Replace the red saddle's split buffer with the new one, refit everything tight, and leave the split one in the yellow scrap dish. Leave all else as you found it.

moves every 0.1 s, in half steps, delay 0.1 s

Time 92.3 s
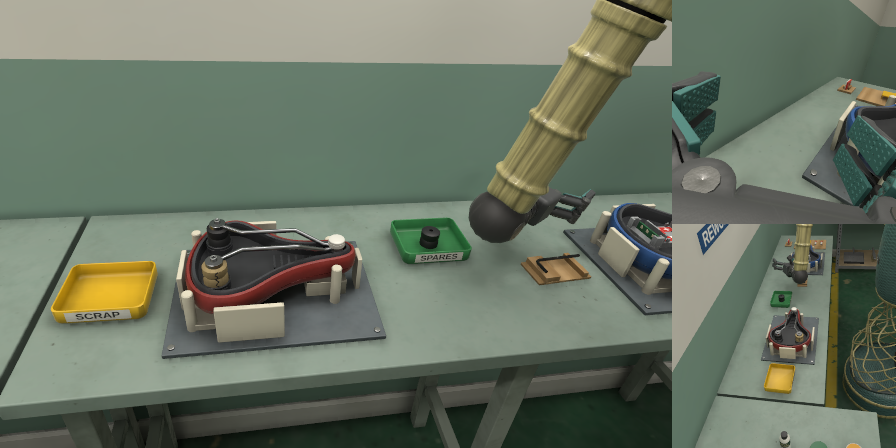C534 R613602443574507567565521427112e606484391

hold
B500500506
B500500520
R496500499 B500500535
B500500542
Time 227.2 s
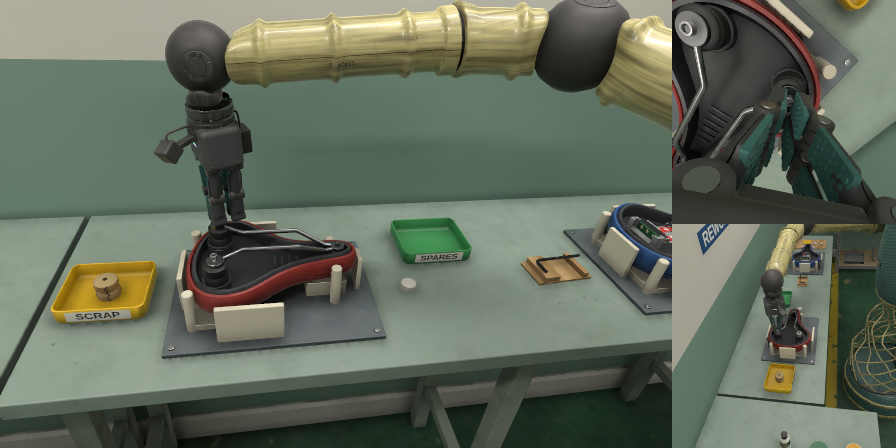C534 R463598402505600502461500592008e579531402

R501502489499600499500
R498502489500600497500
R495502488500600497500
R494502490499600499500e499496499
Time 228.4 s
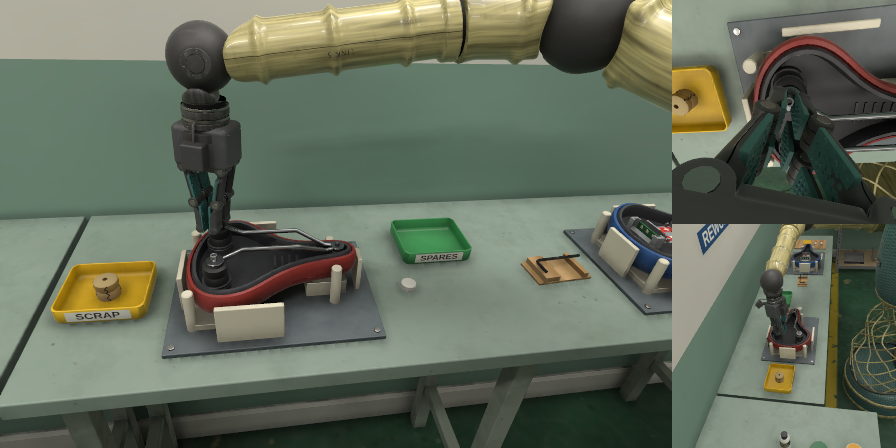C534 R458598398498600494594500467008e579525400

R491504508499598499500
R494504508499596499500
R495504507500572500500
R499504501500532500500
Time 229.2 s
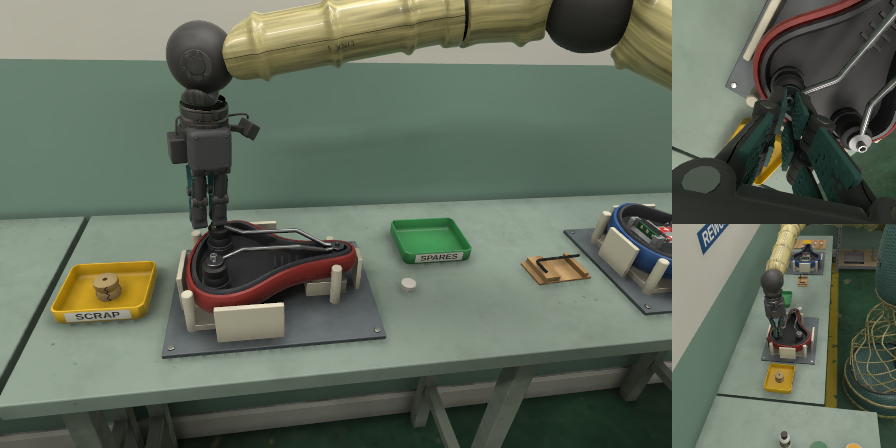C534 R456598399494600497542500409008e578518398

R502502496500472500500
R503498495500448500500
R506496492500420500500
R507494493501404501500
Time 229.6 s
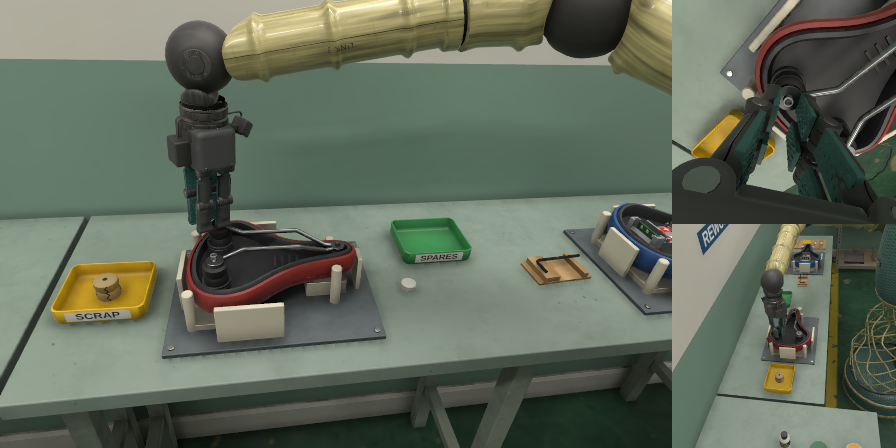C534 R457598398496600496567500426018e578519399

R510496496500400503500
R513498496500400503500
R511500498501400501500
R511500501501400501500
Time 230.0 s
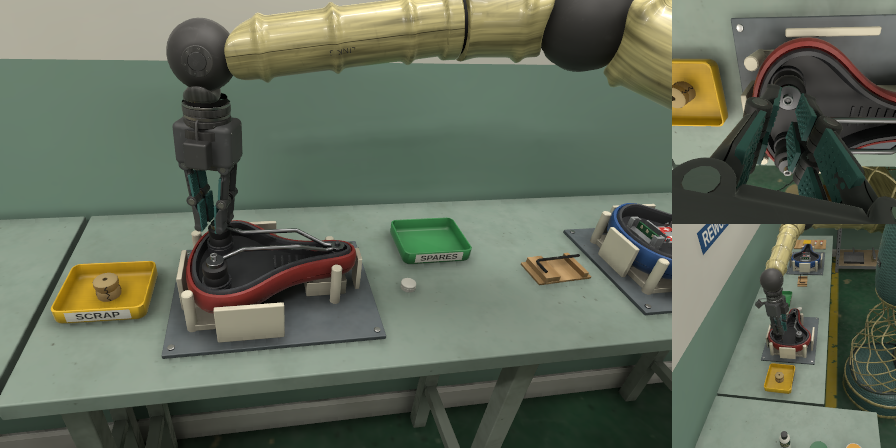C534 R459597398499600494600501493018e579524400

R510500502500400500500
R510500505500400500500
R511500506501400501500
R509500508501400501500
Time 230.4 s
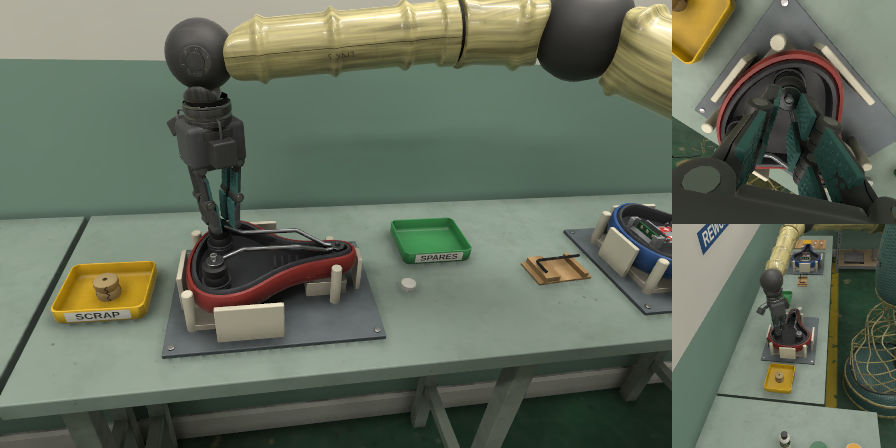C534 R462597398504600495577500564018e579527401

R506500510501400501500e502530506
R504500510500400500500e501530504
R502502511500400500500e499516501
R498498510501400501500
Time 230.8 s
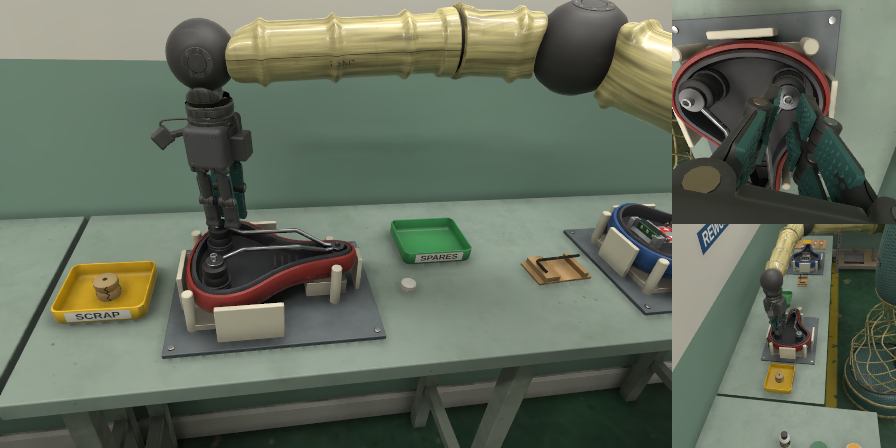C534 R463597401506600499510501599018e580532402

R495500510501400501500
R495500510501400501500
R494500511501400501500
R492498509501400501500
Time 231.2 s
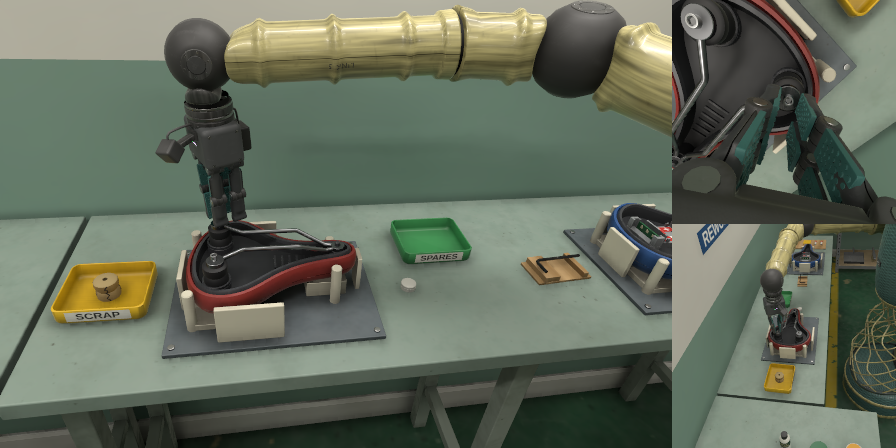C534 R462597403504600504431500572018e580533402

R491500505500400500500
R489500502500400500500
R487500501501400501500
R489500499501400501500
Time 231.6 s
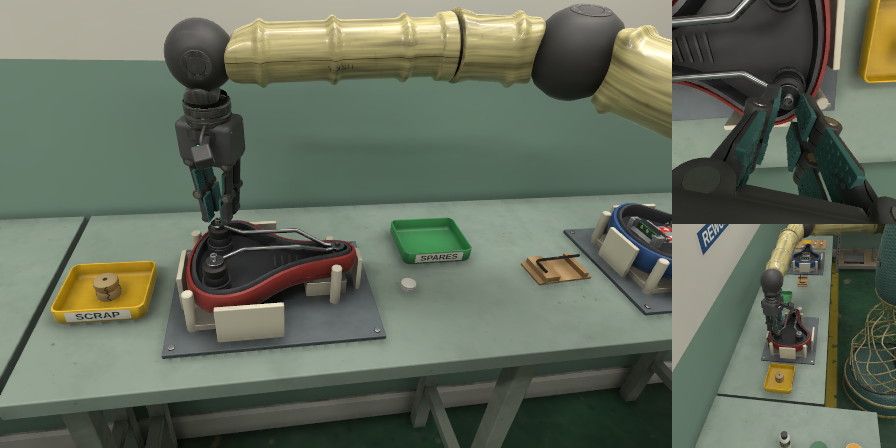C534 R460597404500600506400500504018e579534402

R490500498500400503500
R489500497499400501500
R490500495500400500500
R492502491501400501500
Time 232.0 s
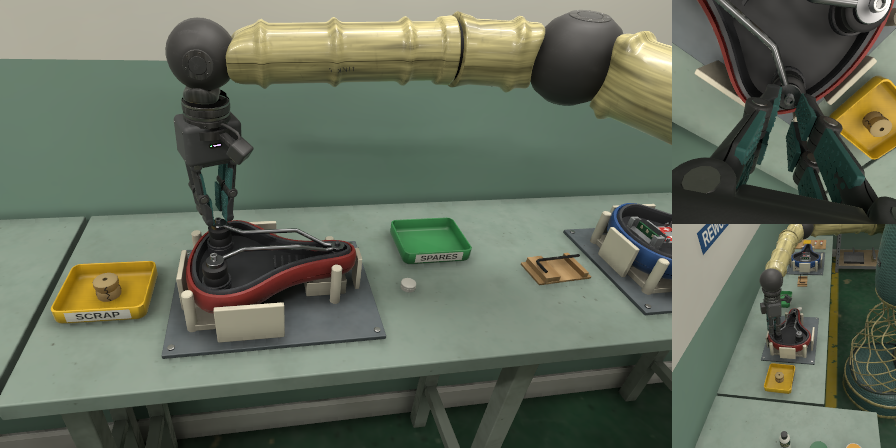C534 R458597404497600504419500441018e580535402

R494502490501402501500
R495502491501416501500
R498502494501454501500
R500502497500486500500
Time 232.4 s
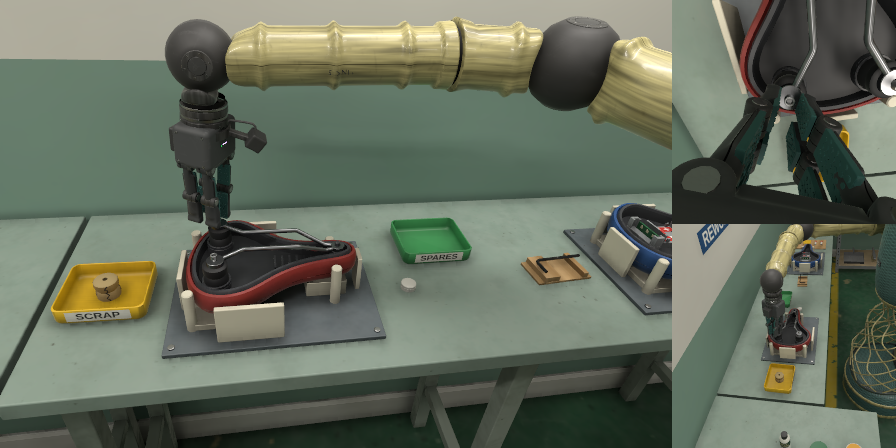C534 R456598402494600502472500404018e580537402

Re497510500
hold
hold
R501498501500516500482
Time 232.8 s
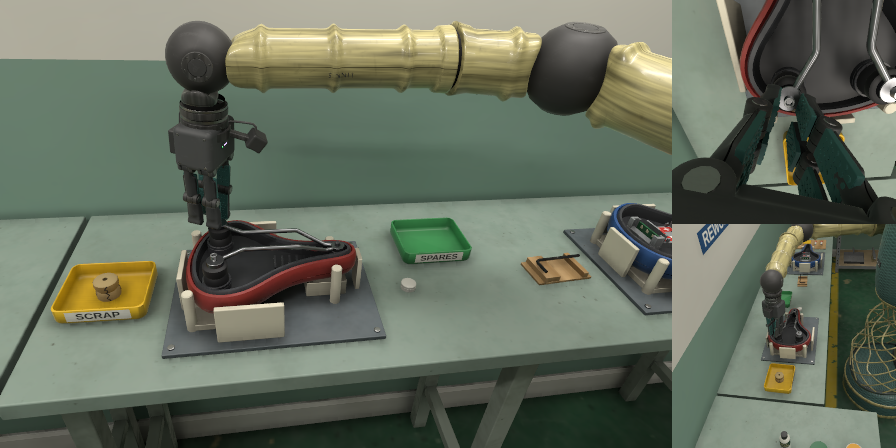C534 R456598402494600501475500403018e580539403

R501498504500538500500
R504500507500566500500
R505500509500588500500
R508500509499598499500
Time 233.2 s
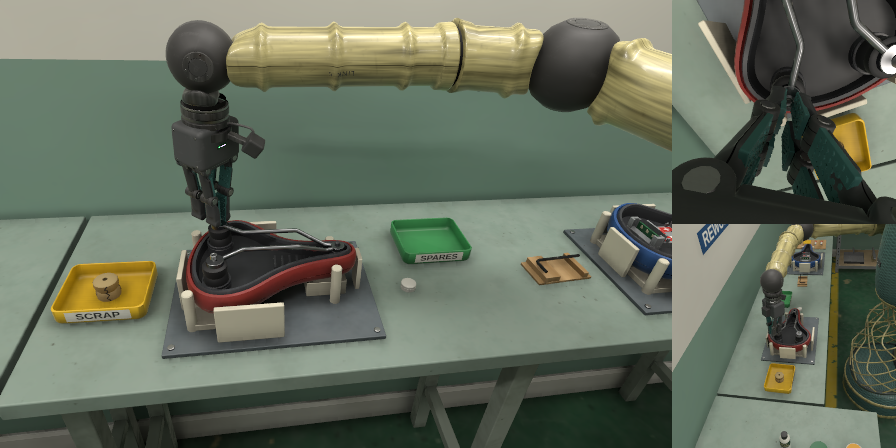C534 R457598403495600504434500425008e580537403

R509500508499600499500
R510500505500600497500
R511500503500600497500e499496499
R511500501501600499500
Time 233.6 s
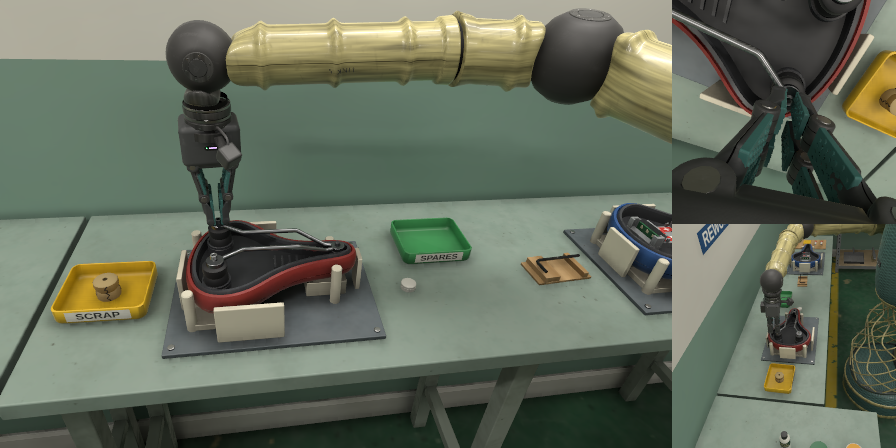C534 R459598404499600505401500483008e580535402

R511500498501600499500
R510500496499600499500
R510500494499600499500
R509500492499600499500
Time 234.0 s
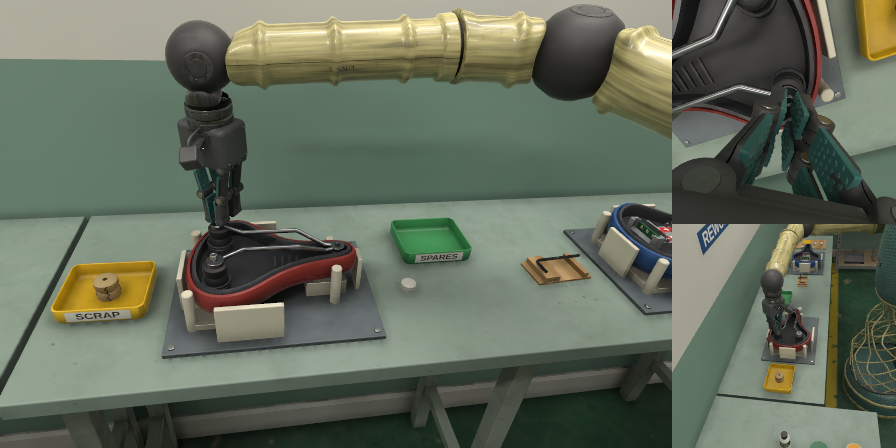C534 R461598404503600505417500556008e580534402

R508500491499600499500
R506500489500600497500e499500499
R503500489500600497500e499502499
R502500487499600499500e499492499
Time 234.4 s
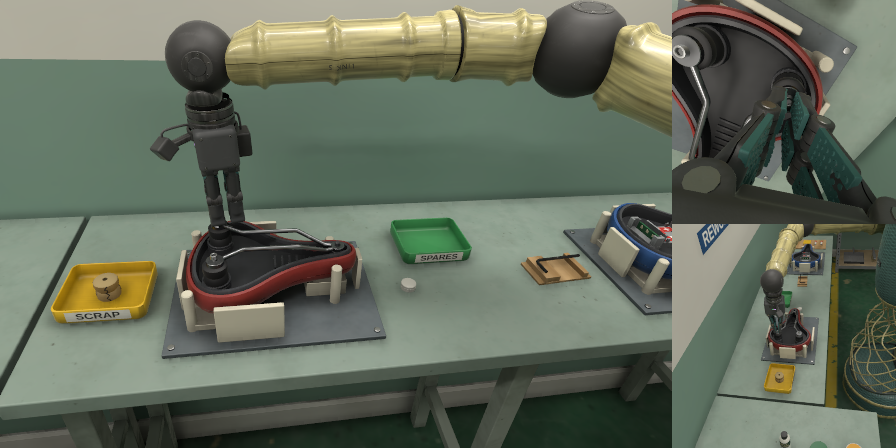C534 R463598402506600501479500598008e580533402

R499500487499600499500e497482497
R498500489499600499500e497482497
R495502488499600499500
R492502491499600499500
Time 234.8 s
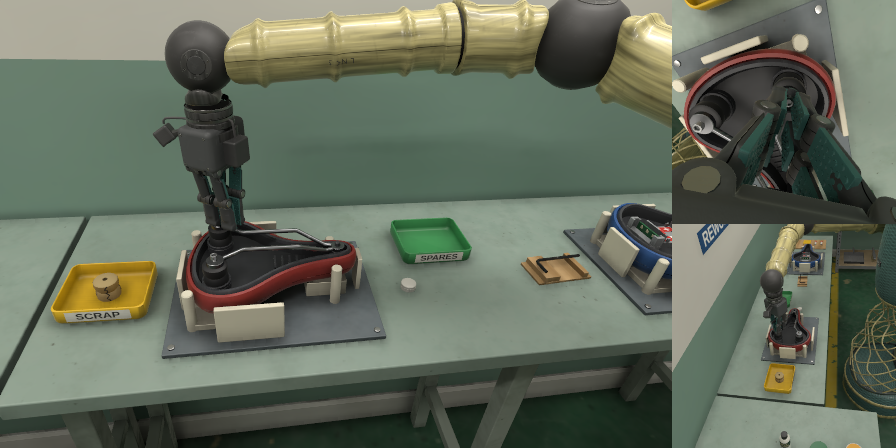C534 R462598399505600497553500585008e579530401

R491502492499600499500
R489502494499600499500
R489502497499600499500
R489502499499600499500
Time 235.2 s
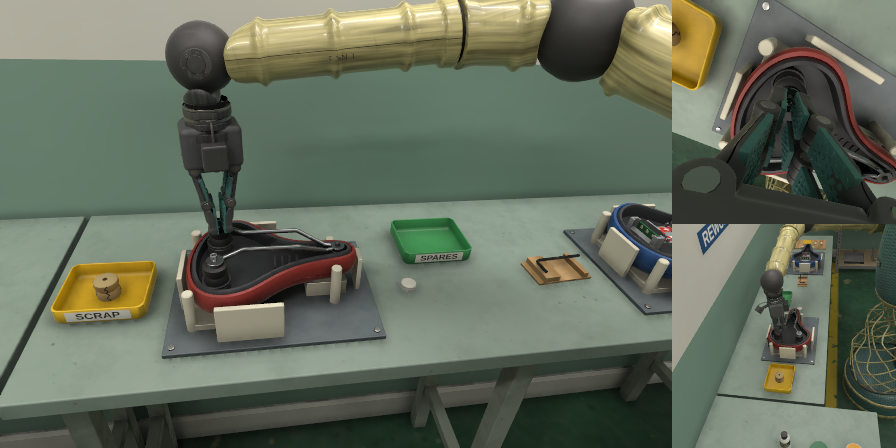C534 R460598398501600494597500524008e579527401

R489502499499600499500
R489502502499600499500e497488497
R490502504500600497500e499486496
R491502505500598497500e496478493
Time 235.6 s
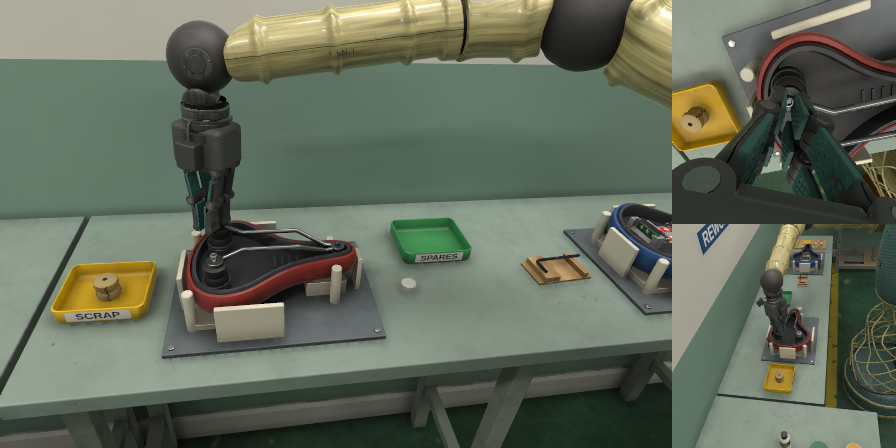C534 R458598398497600494586500450008e579524400

R493502507500596500500e492462488
R494502505500570500500
R497502503500532500500
hold
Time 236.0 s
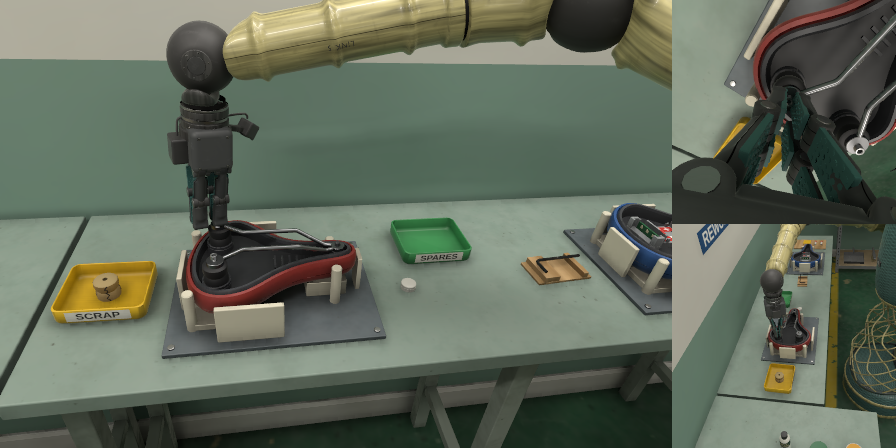C534 R456598399494600497543500410008e578518398

hold
R500502497500484500510
R502500496500464500500
R505498493500434500500
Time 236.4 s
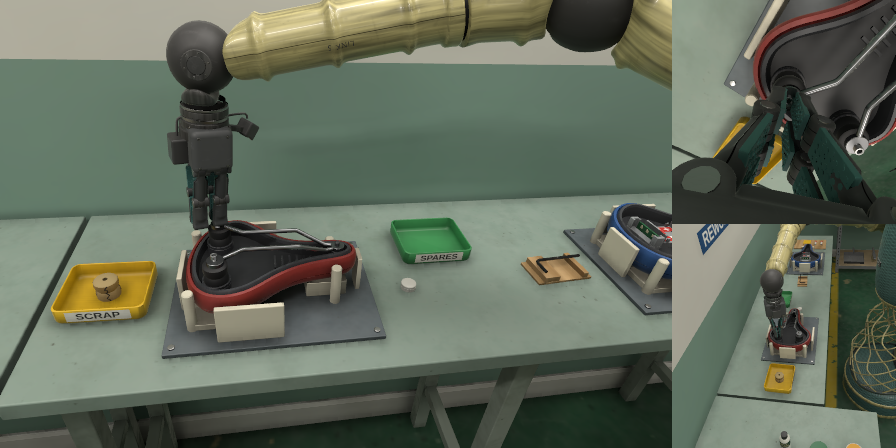C534 R457598399495600496553500415018e578518398

R507494493501408501500
R510496494501400501500
R512498495501398501500
R510498496500398500500
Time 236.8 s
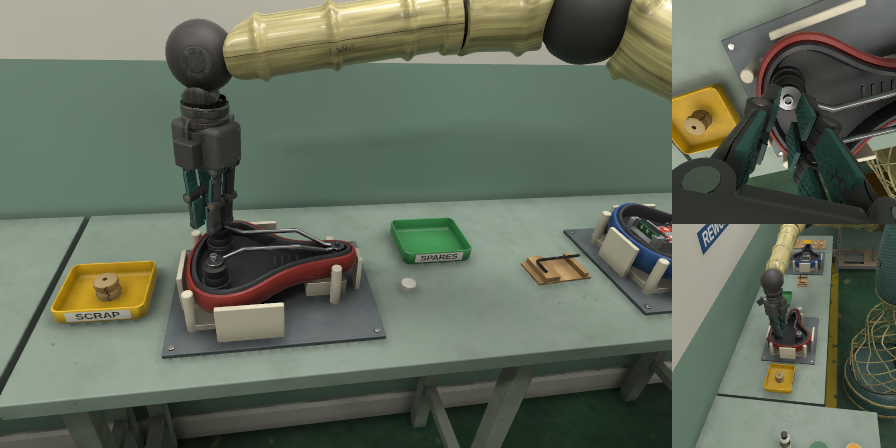C534 R458597398498600494593500463018e578521399

R511500498500398500500
R511500501500398503500
R512500505500398503500
R511498506501398501500e500526506
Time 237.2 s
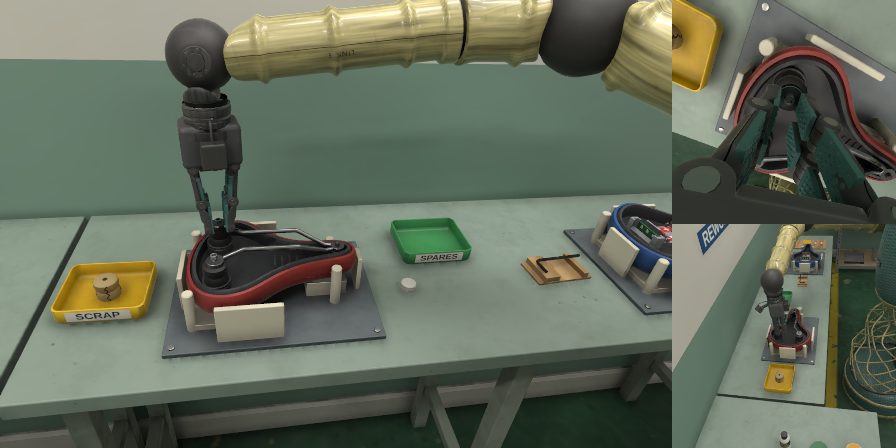C534 R461597398502600494587501549018e579526401

R508500506501398501500e500530506
R506502510500398500500
R505502512500398500500
R502502509501400501500
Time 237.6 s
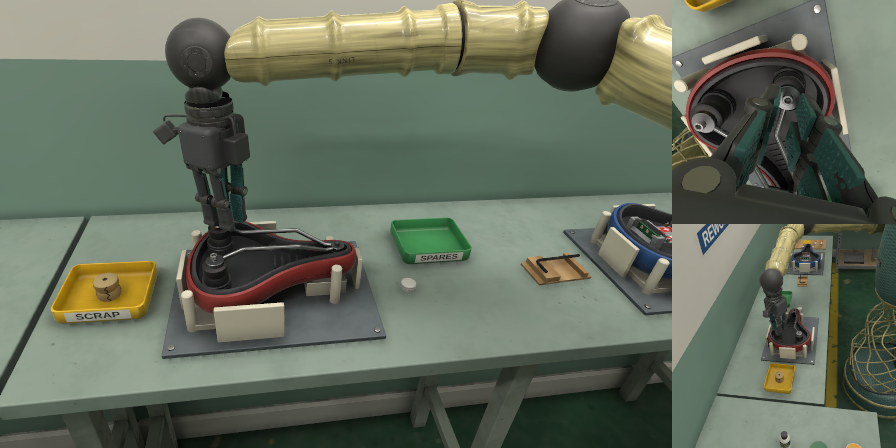C534 R463597400506600497537501593018e579530402

R501504510501404501500
R501502510501424501500
R500500506500462500500
hold
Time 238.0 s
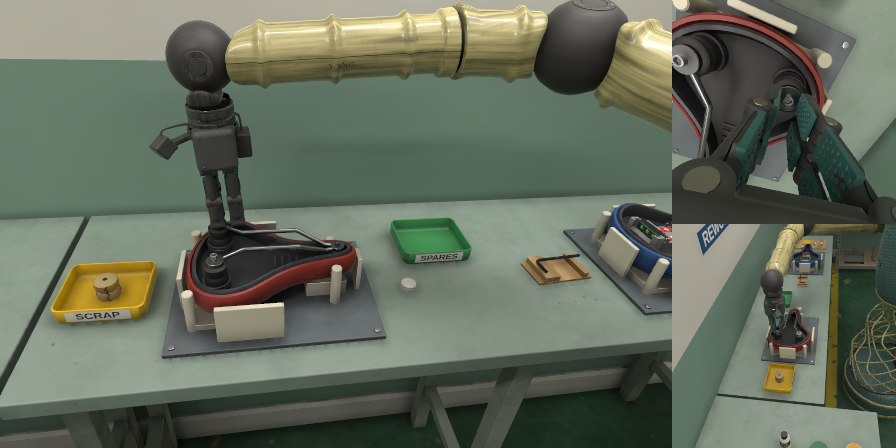C534 R463598402506600501476500597018e580532402

hold
hold
R500500497500516500482
R500500494500536500500
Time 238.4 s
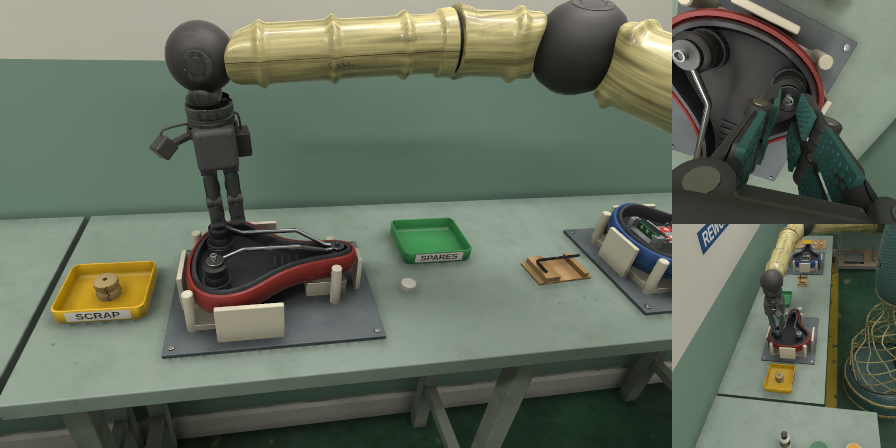C534 R463598402506600501476501597018e579532402

R500500492500564500500e501486499
R499500490500588500500
R498500489500600497500
R495500488500602497500
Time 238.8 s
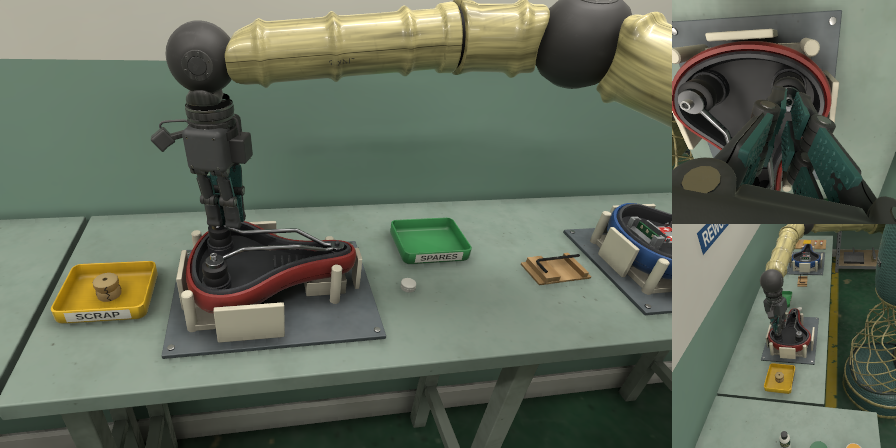C534 R463598400505600498530500595008e579530402

R494500490499602499500
R492500491500602500500
R489500494500602500500
R489500497499602499500
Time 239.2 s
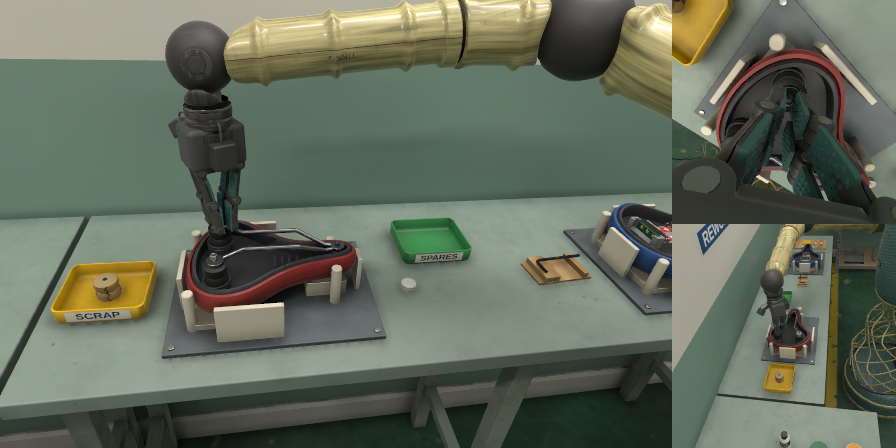C534 R461598398502600494592500538009e579526401

R487500498499602499500
R489502499499602499500
R489502502500604497500
R490502504500604497500
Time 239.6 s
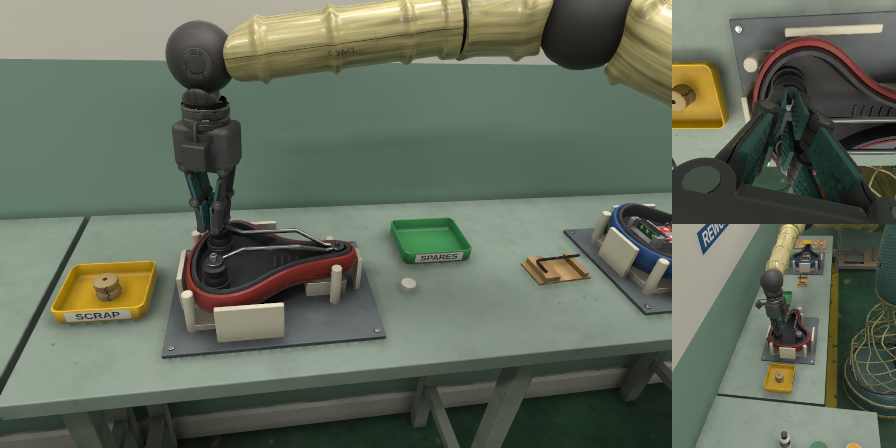C534 R459598398498600494596500471009e579523400

R490502506500602500500e495462488
R494502508500598500500e494460487
R495502507499576499500
R498502504499536499500
